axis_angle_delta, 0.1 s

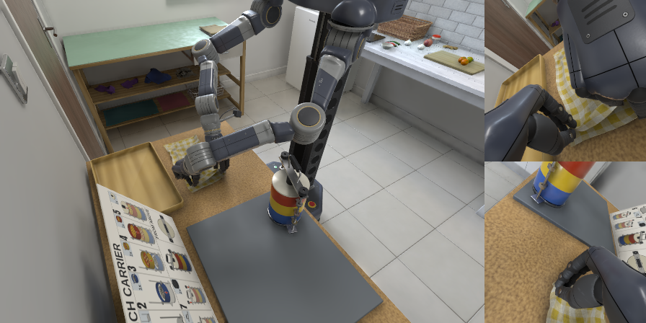R 480 139 36, 0 -2 -100, 19 98 -2, 0, tips 16 40 125, 23 48 124, 7 51 127, -10 42 56, -22 41 51. L 602 141 34, 0 -1 -100, -16 99 -1, 0, tips 15 -33 124, 24 -45 124, 5 -43 123, -11 -42 56, -22 -42 51. Base. Camera 771 743 707, -38 -61 -69, -86 51 2

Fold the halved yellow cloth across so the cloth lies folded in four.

right position: 0.0 -0.1 0.5; rotation: -0.01 1.00 -0.09 0.1; thumb: 0.1 2.4 -1.0; index: -0.1 -0.5 -0.3; middle: -0.2 -1.4 -0.7; ring: 0.0 0.0 0.0; little: 0.0 0.0 0.0
left position: 0.0 -0.1 0.6; thumb: 0.2 -1.9 -0.7; index: -0.3 0.7 -0.3; middle: 0.0 0.6 -0.4; ring: 0.0 0.0 0.0; little: 0.0 0.0 0.0
base: 0.0 0.0 0.0
